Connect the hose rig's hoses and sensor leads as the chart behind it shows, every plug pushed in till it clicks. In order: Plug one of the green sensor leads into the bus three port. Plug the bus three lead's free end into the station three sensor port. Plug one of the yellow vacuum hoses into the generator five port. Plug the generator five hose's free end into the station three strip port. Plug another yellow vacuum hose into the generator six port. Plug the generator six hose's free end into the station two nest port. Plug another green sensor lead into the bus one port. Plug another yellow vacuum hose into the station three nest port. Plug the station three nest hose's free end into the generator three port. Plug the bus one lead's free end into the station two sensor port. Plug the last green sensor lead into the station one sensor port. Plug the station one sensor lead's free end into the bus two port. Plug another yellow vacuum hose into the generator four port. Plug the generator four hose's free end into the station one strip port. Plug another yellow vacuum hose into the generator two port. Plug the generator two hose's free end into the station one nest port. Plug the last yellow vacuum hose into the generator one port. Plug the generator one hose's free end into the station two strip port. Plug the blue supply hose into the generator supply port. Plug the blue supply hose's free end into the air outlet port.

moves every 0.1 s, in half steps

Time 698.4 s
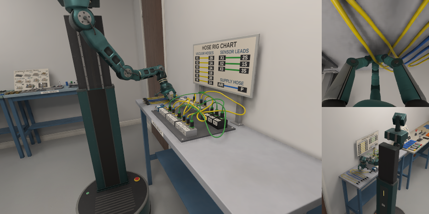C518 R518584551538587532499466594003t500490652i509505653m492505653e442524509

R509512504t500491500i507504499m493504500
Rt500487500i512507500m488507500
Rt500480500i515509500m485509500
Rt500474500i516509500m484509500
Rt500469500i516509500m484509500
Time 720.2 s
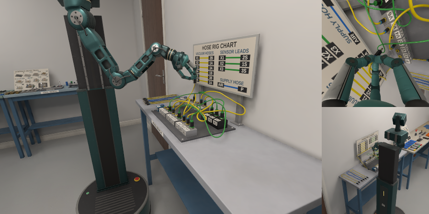C518 R543532477563575520437534570002t500490652i506503650m491505652e440531479

R520528497510492501500
R523540495510492501500
R521548496508492502500
R516560499
R507566503
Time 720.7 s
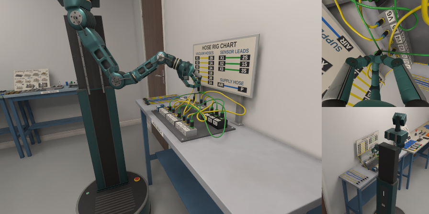C518 R548545477561574529433528568001t500490652i506503650m491505652e440530477

R504562510
R501548513
R497532514
R491520513
R493508507
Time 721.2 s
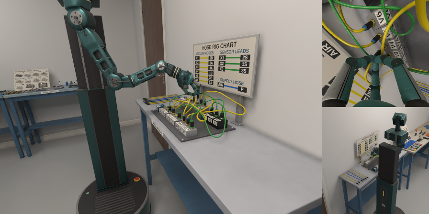C518 R547555480561574529433529568001t500490652i506503650m491505652e437532478

hold
hold
hold
hold
hold
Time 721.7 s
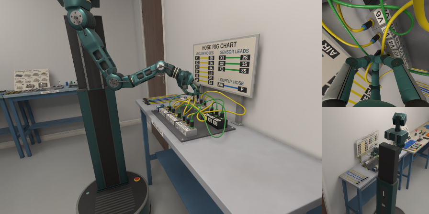C518 R547554480561574529433529568001t500490652i506503650m491505652e436532478

hold
hold
R500504500503498501500
R501508502
R500510500503498501500
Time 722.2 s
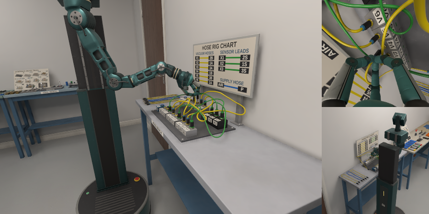C518 R547556480560574530432528568001t500490652i505503650m491505652e436532478

R500508500
R500508500
R500510500
R498512501
R497514499
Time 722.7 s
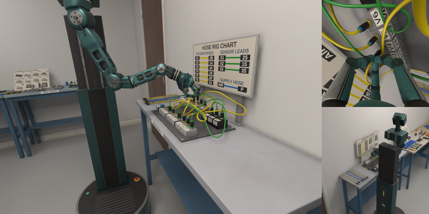C518 R547558480560573531432527568001t500490652i505503650m491505652e436532478

R497518499
R497520499
R500522500
R500524500
hold
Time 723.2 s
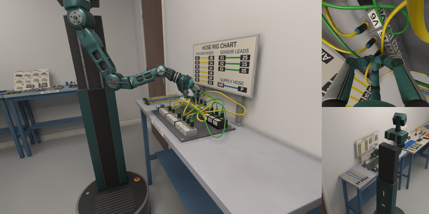C518 R548560480561573531432528568001t500490652i505503649m491505652e435533478

Rt500503499i499500500m505497498
Rt500504498i498499499m506496496
hold
hold
R497506499
R497498499499500506500m506496497
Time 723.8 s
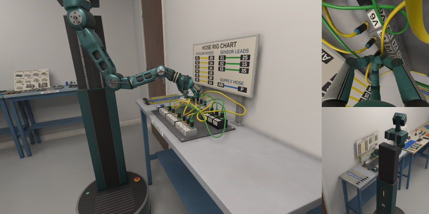C518 R547560480561573531432528568001t500490651i505503649m491505652e435533478

R501494502492500517500t500502499i501500500m504498498
R504494502485502528500t500498500i505503502m499500500
R507494503482502535500t500495501i508504503m496502501
R509492504483502537500i508505503m496503501
R511492507483502537500i507504503m495503501
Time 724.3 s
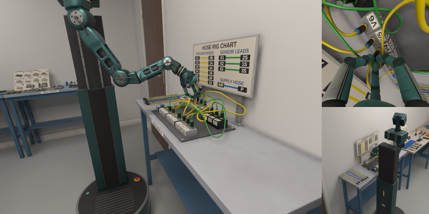C518 R548559480541589521427518566010t500486652i510506651m488507652e447527480

R511492507482502535500i505503502m498501500
R511492507483502534500i504502501
R510492505483502534500t500503500i499499500m503498500
R510494505482502535500t500507497i491495496m508495496
R508496505483502534500t500520489i474485483m524486483
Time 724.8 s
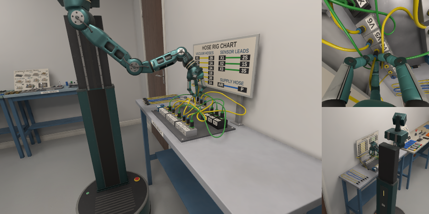C518 R550557481511599505425505566009t500488652i512507652m489506652e465512485

R504498502489500521500t500529480i463479467m535480468
Rt500529480m534480468
R497500499t500527481i471483472m533481470
R497502499t500526482i472484474m530482472
R497506499t500525483i473484475m529483474
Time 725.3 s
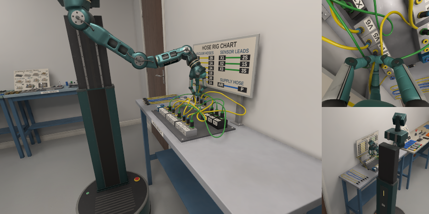C518 R550557481502600501424501565000t500490650i505503649m493504650e470506486

R499510498t500524484i473485476m529484475
R499516498i474485477
R497522499m528484476
R494530499
R493536497t500523485i474485478
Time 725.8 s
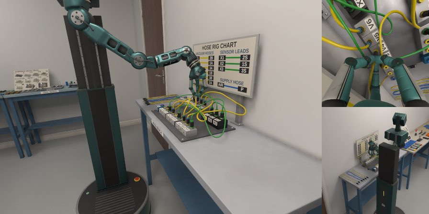C518 R550558482504600501424502565000t500490650i505503649m493504650e470507486

R492538495
R492538495
R492532495i474485477
R491532496
Rt500524484m528484475
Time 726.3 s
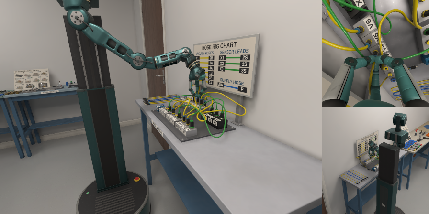C518 R550559482504600501424503565000t500490650i505503649m493504650e469507486

hold
hold
Ri473484476m529483475
R492522495t500525483i473484475m529483474
R497506495
R500496496t500522486i475486479m527485478
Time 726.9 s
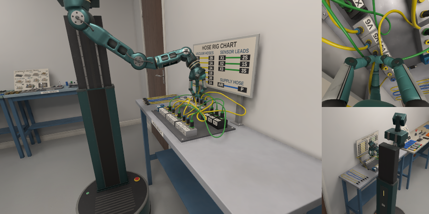C518 R550559481502600501424501565000t500490650i505503649m493504650e470507486

R501496497t500511494i487493491m515492490
R496488498t500498500i503502501m499501500
R488478496t500493502i509505503m493504502
R481464493501500497500t500492502i511506504m492505503
R476452491503500493500i508505503m494504502
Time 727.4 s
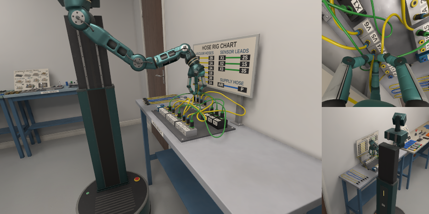C518 R547553480503600501424502565016t500483652i514508652m485508653e468509486

R472444489505500490500t500498500i503502501
R470436490505500485500m500500499
R470428490506500482500t500501500
R469424489506500482500
R476440491506500487500m501500500
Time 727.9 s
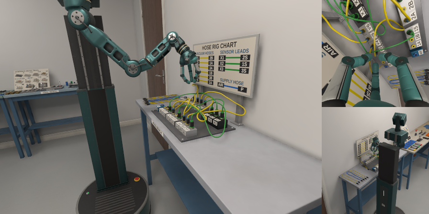C518 R540535478519598506425510566018t500483652i515509652m485509652e461516483

R488472496
hold
hold
hold
hold
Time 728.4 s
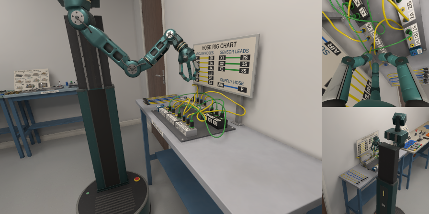C518 R539533477519598507425510566018t500483652i515509652m485509652e461517482

B500500501
B500500506
B500500514
B500500522
R501500502 B500500528
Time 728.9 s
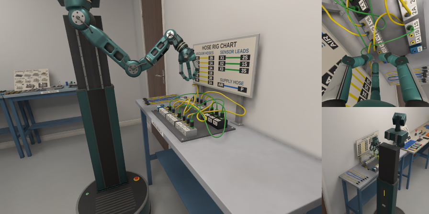C518 R540533484519598508423510562018t500483652i515509652m485509652e461517485

R499500503 B500500534
B500500541
B500500548
B500500553
R501500502500498500500 B500500558
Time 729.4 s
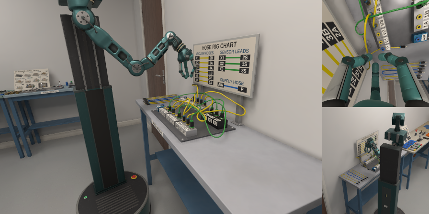C518 R540533509517598511413510548018t500483652i515509652m485509652e463517495

B500500564
B500500569
R498500501 B500500572
B500500576
B500500579
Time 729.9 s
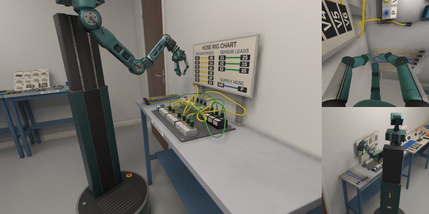C518 R533533547514598516403510523018t500483652i515509652m485509652e461517512

B500500582
B500500584
B500500586
B500500586
B500500586
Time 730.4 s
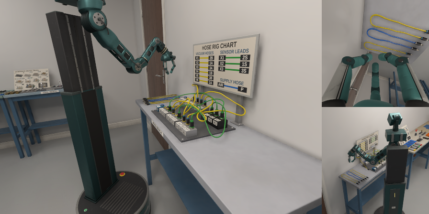C518 R511533586508598519401510492018t500483652i515509652m485509652e454517532

B500500586
B500500585
B500500583
B500500581
B500500578
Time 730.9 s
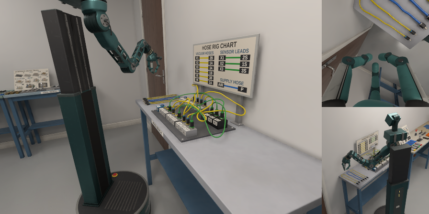C518 R479533617502598521408510462018t500483652i515509652m485509652e441517548

B500500574
B500500571
B500500566
B500500561
B500500556
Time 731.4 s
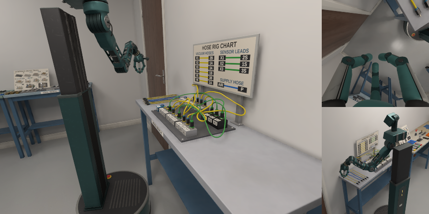C518 R447533634497598520420510440018t500483652i515509652m485509652e427517557

B500500551
B500500544
R502500499 B500500537
B500500531
B500500525
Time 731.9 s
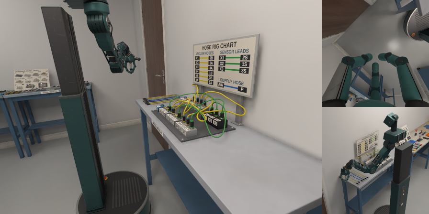C518 R427533640494598520430510429018t500483652i515509652m485509652e418517561

B500500518
R502498499500502500500 B500500510
hold
R502500499
hold
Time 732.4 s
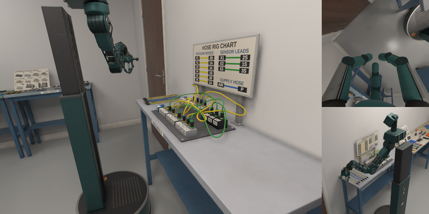C518 R423533640494598520431510428018t500483652i515509652m485509652e415517562

hold
hold
R520500478497506502500
R541500456495510503500
R556500439490516504500
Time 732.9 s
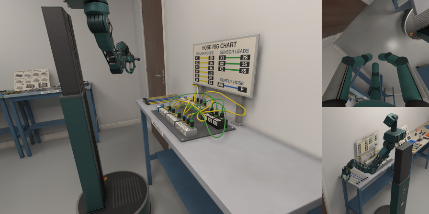C518 R429533634493598518428507431018t500483652i515509652m485509652e417518560

R564498432489520505500
R568500427487522506500
R570500423487524506500
R569500422492524503500
R569500422499524498500
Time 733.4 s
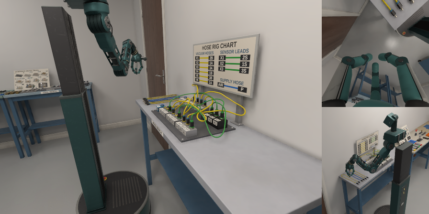C518 R447533614492599511414499448018t500483652i515509652m485509652e426522554

R571500421502524492500
R571500421504524488500
R569500422504524488500
R567500423501524487500
R567500423496526486500
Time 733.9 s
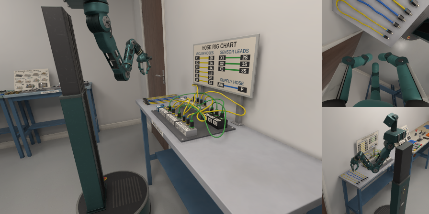C518 R466533593505599515405510469018t500483652i515509652m485509652e430529541

R568500424493528488500
R570500423491530489500
R570500423488530489500
R568500424485530491500
R569500426481530493500
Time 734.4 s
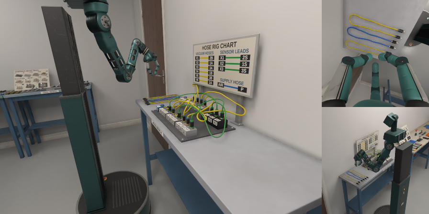C518 R485533572516599502402516494018t500483652i515509652m485509652e435531535

R571502425481530496500
R571504425481530500500
R569512426482530504500
R567520430483530511500
R561530436486530516500
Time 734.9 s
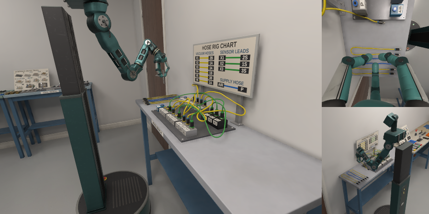C518 R503537551509598482403512519018t500483652i515509652m485509652e445529533

R555540445490528518500
R546548453492526521500
R538552462495526522500
R530554469496524524500
R525552475496524524500
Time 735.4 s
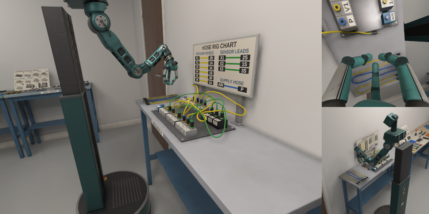C518 R513550540482596477409493542018t500483652i515509652m485509652e456524530

R522548482496524524500
R518544484496524524500
R516536488496522524500
R511530491493520523500
R507522493494518520500
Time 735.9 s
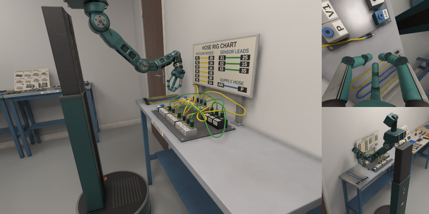C518 R516560537456587478424477560018t500483652i515509652m485509652e468516531

R506518494494514518500
R509528492497510514500
R511542491498506508500
R506552491
R504550495
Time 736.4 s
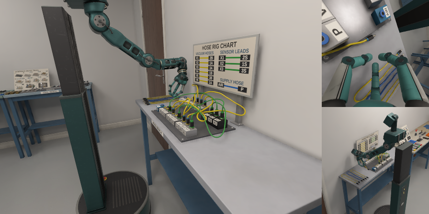C518 R518570535447582480431471566018t500483652i515509652m485509652e476508531

R502532499
hold
hold
hold
R491500475497504492500
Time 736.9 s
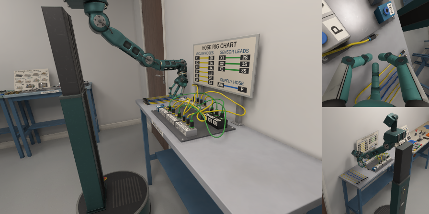C518 R518572534448583480430472566018t500483652i515509652m485509652e477507532

R484500451493508485500
R477500437490510480500
R476498435489510479500
R477500437487510480500
R480506442489510483500
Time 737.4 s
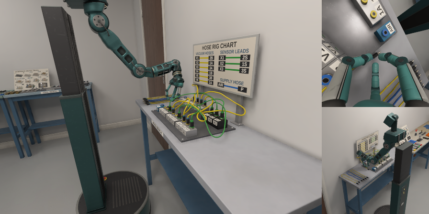C518 R512573518462589476433492574018t500483652i515509652m485509652e462523522

R485524457494506490500
R491540475
R497542488497502499500
R499536498
R499520506500500500500
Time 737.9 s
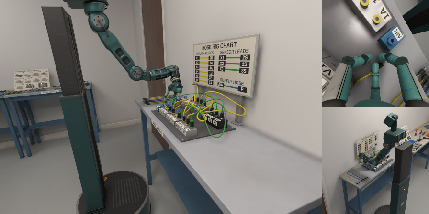C518 R511582513464590475435495576018t500483652i515509652m485509652e458527519

R497506511
R497500514
R497502514
R497508514
R496512517
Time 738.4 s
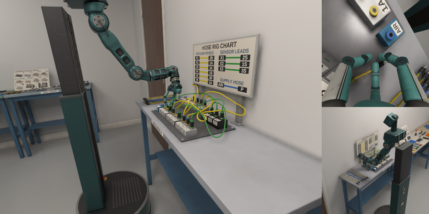C518 R510583517464590475435495576016t500483652i515509652m488507651e458526520

R496510519
R493506523m497502502
R493506526
R493506526
R494506525
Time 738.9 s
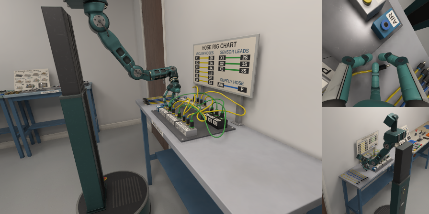C518 R509583522465590475435496576018t500483652i515509652m485509653e458526523

R493504523t500499501
R498486515
R502470511
R510466513502498503500m500500499
R517472515504496507500t500501499
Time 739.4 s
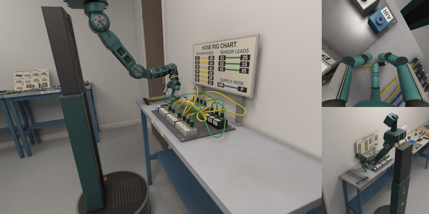C518 R509579526464590475434494575019t500482653i515509652m484509653e459524525

R522478520506494513500
R522482520508492516500
R523484521509492518500
R523486521512492519500
R524486523511492517500
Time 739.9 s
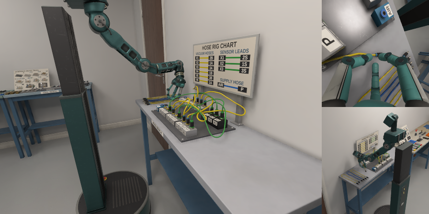C518 R515574532451585480431477569018t500483652i515509652m485509652e470515529

R523488521507494512500
R513494513504496507500
R505498504
hold
hold
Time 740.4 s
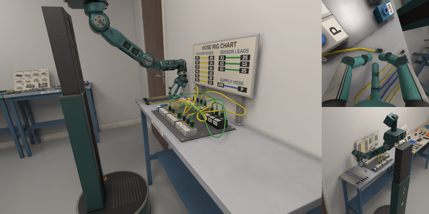C518 R517572535448583481431472567018t500483652i515509652m485509652e476508531

R492494505502502492500t500498500i501501500m499501500
R481488512504504483500
R473486514507506477500
R473486514509506473500
R471486514510508470500
